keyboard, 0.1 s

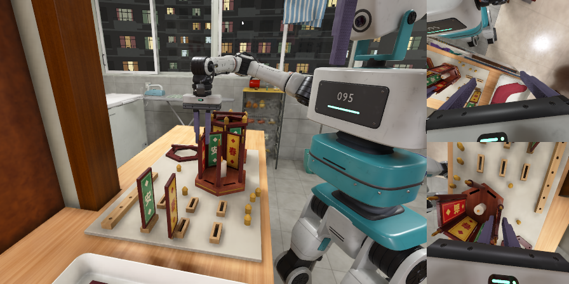R -37 266 754, 0 100 0, -99 0 16, 24. L 230 -13 323, 0 100 0, 30 0 -95, 128. Base. Camera 442, 0 34 94, 100 -1 0

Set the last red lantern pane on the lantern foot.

-
